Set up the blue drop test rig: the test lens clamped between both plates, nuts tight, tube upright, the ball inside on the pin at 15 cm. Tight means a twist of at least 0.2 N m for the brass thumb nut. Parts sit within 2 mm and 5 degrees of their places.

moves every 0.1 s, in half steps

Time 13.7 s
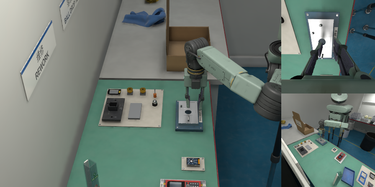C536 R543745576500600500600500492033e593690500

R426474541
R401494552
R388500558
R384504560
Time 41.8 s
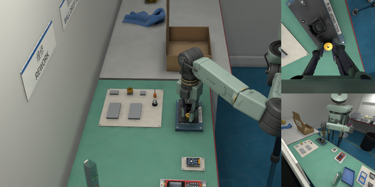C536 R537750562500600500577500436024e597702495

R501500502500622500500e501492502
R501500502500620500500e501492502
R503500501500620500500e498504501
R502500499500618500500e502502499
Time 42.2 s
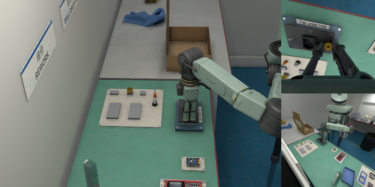C536 R537750562500600500498500400024e597703495

R502500499500612500510
R500500500500572500507
R500500500500526500500
R500500500
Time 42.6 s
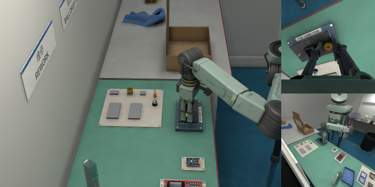C536 R537750562500600500456500410031e596705495

R500500500500492500500
R500500500500450500500e507478501
R500500500500404500500
R500500500500384500500
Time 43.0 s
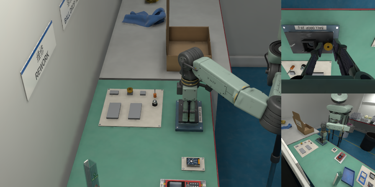C536 R537750562500600500502500400031e598700495

R500500500500382500500
R500500500500378500500
R500500500500380500500e516448510
R500500500502380499500
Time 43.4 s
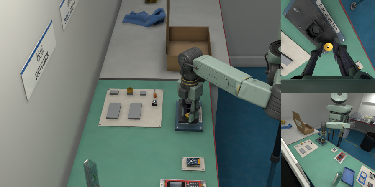C536 R537750562500600500579500439031e600691497

R500498500500382500500e505488502
R500498500500378500500e502500499
R500500500500378500500e499504498
R500500500500380500500e504496498
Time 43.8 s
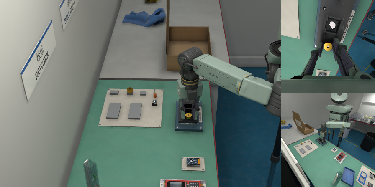C536 R537750562500600500597500524031e601688498

R500500500500380500500e499504498
R500500500500378500500e503496501
R500500500500382500500e500502500
R500500500500378500500e503494501
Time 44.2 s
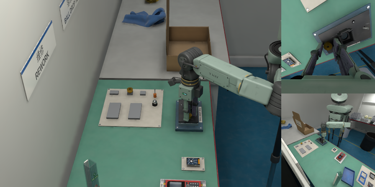C536 R537750562500600500541500591031e601688498

R500500500500380500500e499502498
R500500500500382500500e498508496
R500500500500380500500e499506498
R500500500500380500500e500500500
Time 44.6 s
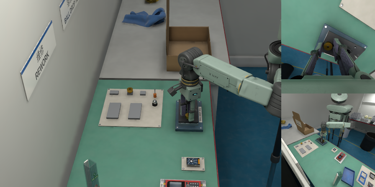C536 R537750562500600500455500589031e601689498

R500500500500380500500e501496502
R500500500500378500500e500500500
R500500500500380500500e500500500
R500500500500378500500
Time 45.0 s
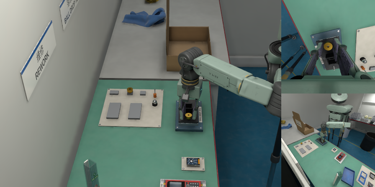C536 R537750562500600500402500520031e601688498

R500500500500388500488e510464511
R500500500500428500500
hold
hold
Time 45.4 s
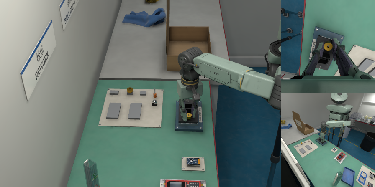C536 R537750562500600500403500477024e602683499

hold
hold
R500500500500508500500
R500500500500550500500
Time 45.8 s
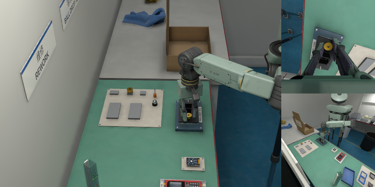C536 R537750562500600500401500484024e602683499

R500500500500594500500
R500500500500614500500
R500500500500618500500
R500500500500622500500e484552490
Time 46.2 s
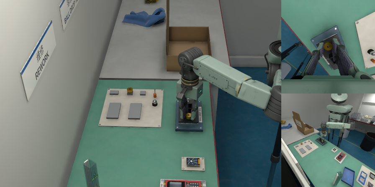C536 R537750562500600500423500564024e600692497

R500500500500622500500
R500500500500620500500
R500500500500622500500
R500500500500620500500e495518498
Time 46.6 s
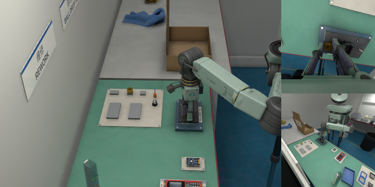C536 R537750562500600500501500600024e597701495

R500500500500622500500e499508498
R500500500500622500500e497510499
R501500502500624500500e500500500
R501500502500622500500e498502501
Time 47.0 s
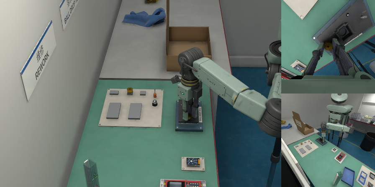C536 R537750561500600500580500561024e597703495

R501500502500622500500e503490501
R501500502500620500500e502498499
R501500502500620500500e497508499
R501500502500622500500e502498499
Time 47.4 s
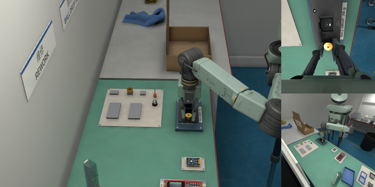C536 R537750561500600500597500476024e597703495

R501500502500620500500
R501500502500622500500e501492502
R501500502500620500500
R503500501500618500500e500502500
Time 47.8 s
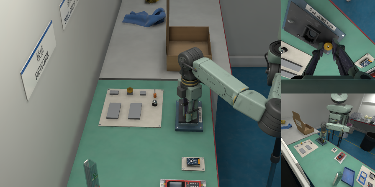C536 R537750562500600500541500409024e597703495

R503500501500620500500e503494501
R503502501500620500500
R502502499500614500510
R502500499499570498507
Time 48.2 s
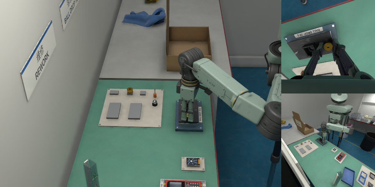C536 R537750562500600500467500406025e596706495

R500500500
hold
hold
R500500500500500500500
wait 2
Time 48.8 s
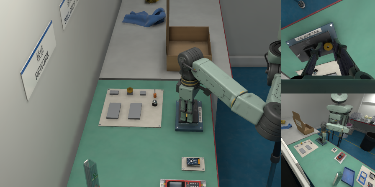C536 R537750562500600500456500410031e595707495

R500500500500450500500
R500500500500400500500
R500500500500380500500e516456501
R500500500500380500500
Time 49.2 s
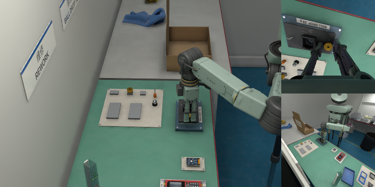C536 R537750562500600500524500403031e597701495

R500500500500378500500
R500500500501380502500
R500500500501380502500
R500498500500380500500
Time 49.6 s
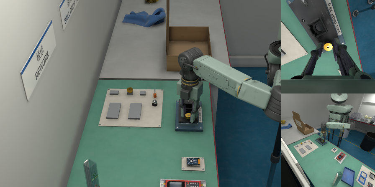C536 R537750562500600500591500458031e600692497

R500498500500380500500e507476506
R500500500502378499500e505488502
R500500500502380499500e502508495
R500500500500382500500e502500499
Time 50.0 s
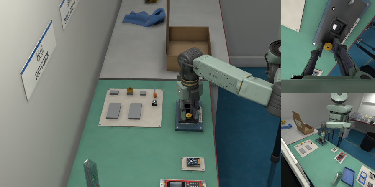C536 R537750562500600501589499545031e601689498

R500500500498382501500e499504498
R500500500500378500500e501494502
R500500500500380500500e499504498
R500500500500378500500e503496501
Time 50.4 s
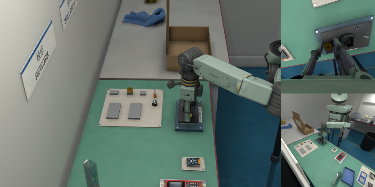C536 R537750562500600500520500598031e601688498

R500500500500378500500e499506498
R500500500500380500500e501494502
R500500500500380500500e499504498
R500500500500378500500e503494501
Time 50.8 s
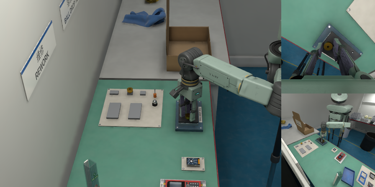C536 R537750562500600500436500577031e601688498

R500500500500378500500e500500500
R500500500500378500500e502490504
R500500500500378500500e499504498
R500500500500388500488e500498500
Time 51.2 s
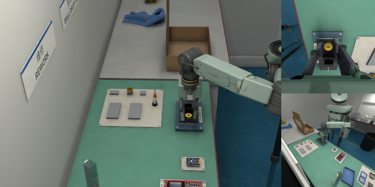C536 R537750562500600500400500499031e601688498

R500500500500430500500
R500500500500472500500
hold
hold
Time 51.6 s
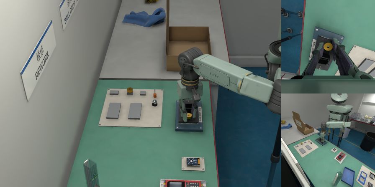C536 R537750562500600500403500477024e602686498

hold
R500500500500508500500
R500500500500550500500
R500500500500596500500
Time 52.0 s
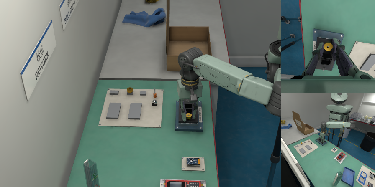C536 R537750562500600500400500492024e601688498

R500500500500618500500e486550489
R500500500500620500500
R500500500500622500500
R501500502500622500500
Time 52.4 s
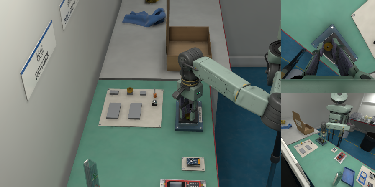C536 R537750562500600500439500579024e598698496

R501500502500620500500
R501500502500622500500e497516497
R501500502500620500500e499508498
R501500502500622500500e497508499
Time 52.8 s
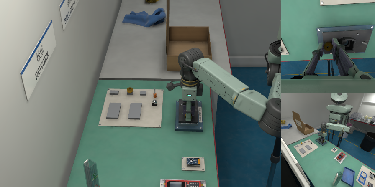C536 R537750562500600500525500597024e597703495

R501500502500618500500e502496499
R501500502500618500500
R501500502500620500500e501492502
R501500502500622500500
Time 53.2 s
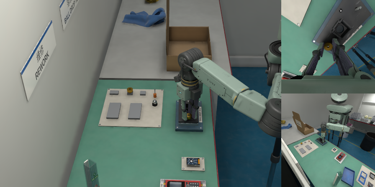C536 R537750562500600500591500541024e597703495

R501500502500622500500e500498500
R501500502500620500500e501492502
R501500502500622500500
R500500500500622500500e500500500
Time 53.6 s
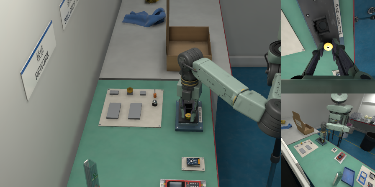C536 R537750562500600500590500455023e597703495

R500500500500622500500e500498500
R500500500500622500500e502496499
R500500500500620500500e504496498
R500500500500622500500
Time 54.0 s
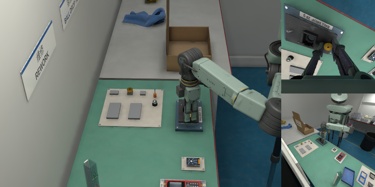C536 R537750562500600500519500402023e597702495

R500500500500618500500e502498499
R500500500500610500510e502496499
R500500500500570500507
R500500500501528502500
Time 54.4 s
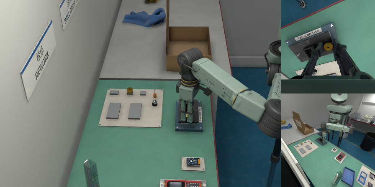C536 R537750562500600500457500410031e596704495

hold
R500500500500490500500
R500500500500448500500
R500500500500404500500
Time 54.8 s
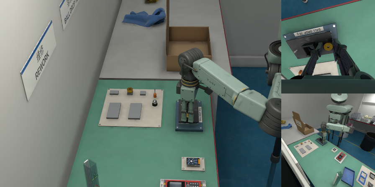C536 R537750562500600500481500402031e597703495

R500500500500386500500e513454505
R500500500500382500500
R500500500500380500500
R500500500502380499500
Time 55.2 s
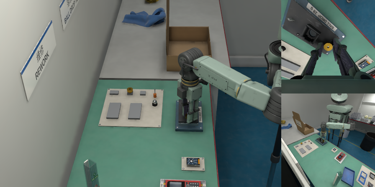C536 R537750562500600500563500423031e600693497

R500498500502380499500
R500498500500378500500e506484504
R500500500500380500500e503492503
R500502500500378500500e501504497
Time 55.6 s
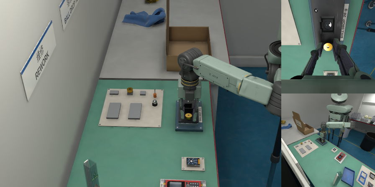C536 R537750562500600500600500503031e601688498

R500500500500380500500e502498499
R500500500500382500500e499504498
R500500500500378500500e503496501
R500500500500382500500e500502500
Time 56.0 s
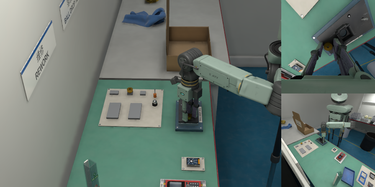C536 R537750562500600500560500580031e601688498

R500500500500380500500e499506498
R500500500500382500500e499506498
R500500500500378500500e500502500
R500498500500380500500e500500500
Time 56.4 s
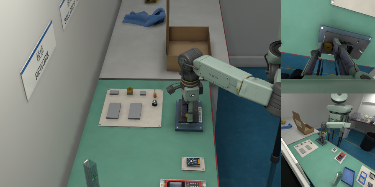C536 R537750562500600500475500597031e601689498

R500498500500378500500e500498500
R500500500500382500500e500500500
R500502500500380500500e498500501
R500500500500378500500e498500501
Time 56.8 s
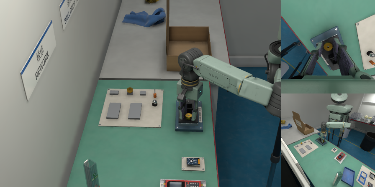C536 R537750562500600500409500541031e601688498

R501500502500380500500
R501500502500388500489
R500500500500432500500
R499500498500474500500
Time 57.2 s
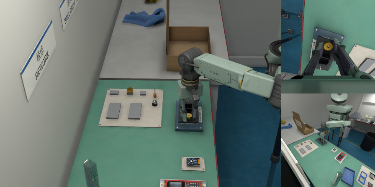C536 R537750562500600500402500479026e602683500

hold
R502500499500500500500
hold
hold
hold
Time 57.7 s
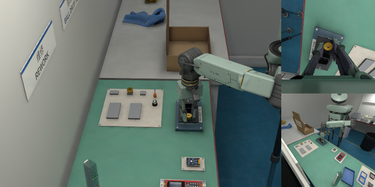C536 R537750562500600500403500477024e603682500

R502500499500550500500e495530489
R502500499500600500500
R500500500500620500500
R500500500500622500500
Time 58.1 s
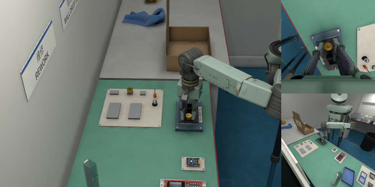C536 R537750562500600500411500545024e601690497

R499500498500618500500
R499500498500622500500e485550491
R500500500500622500500
R500500500500620500500
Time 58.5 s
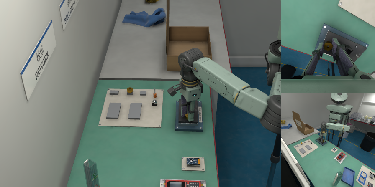C536 R537750562500600500479500598024e598700495

R498500501500622500500e491520500
R498500501500622500500e497506499
R498500501500620500500
R498500501500622500500e500496500
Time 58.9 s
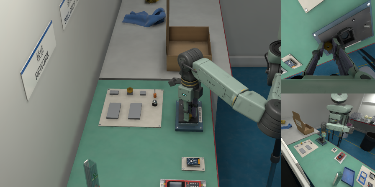C536 R537750561501600500555500584024e596704495

R499500503501620502500e501494502
R499500503501620502500e500502500
R499500503500620500500e500496500
R501500502500622500500
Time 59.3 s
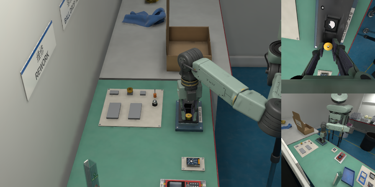C536 R537751561500600500600500498024e597703495

R501500502500620500500e504496498
R501500502500622500500e504496498
R501500502500620500500e502498499
R501500502502622499500e502500499
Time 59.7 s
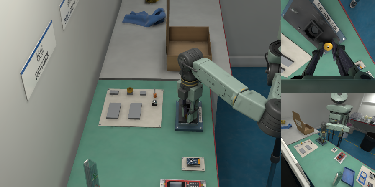C536 R537751561500600500561500421024e597703495

R501500502502622499500
R503500501500620500500e503494501
R503500501500620500500e501494502
R503500501500612500510
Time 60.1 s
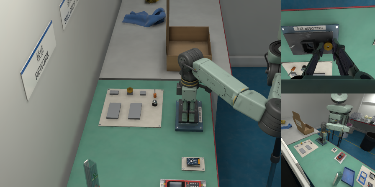C536 R537751562500600500477500403024e597703495

R503500501500574500507
hold
hold
R500500500499492498500
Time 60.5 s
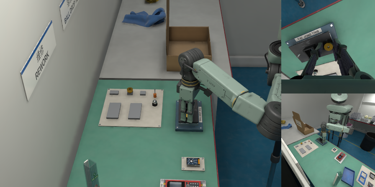C536 R537751562500600500457500410031e596706495

R499500498499450498500
R500500500500406500500
R500500500501386502500
R500500500500378500500e515454504
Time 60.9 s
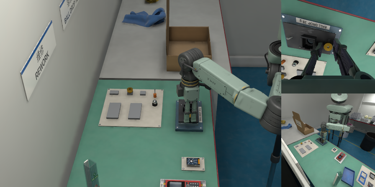C536 R537751562500600500523500403031e598701495

R500500500500380500500
R500500500500378500500
R500500500501382502500
R500500500503380501500
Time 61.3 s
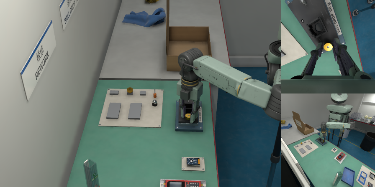C536 R537751562500600500591500459031e600691497

R500500500502378499500e506484504
R500498500500380500500e500500500
R498500501500382500500e497506499
R500500500500380500500e500500500
